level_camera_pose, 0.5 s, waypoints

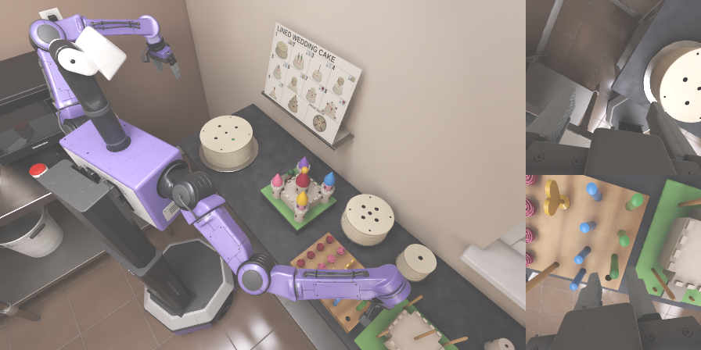R 303 929 238, 4 100 9, 90 1 -45, 34. L -428 719 1141, 7 99 12, 85 0 -53, 94. Base. Camera 1073, -1 79 61, 100 2 0
R576732309504600509590501455034 L393680535507599512585500447094 B500500500

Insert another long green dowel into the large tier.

R575739308504600508590500456034
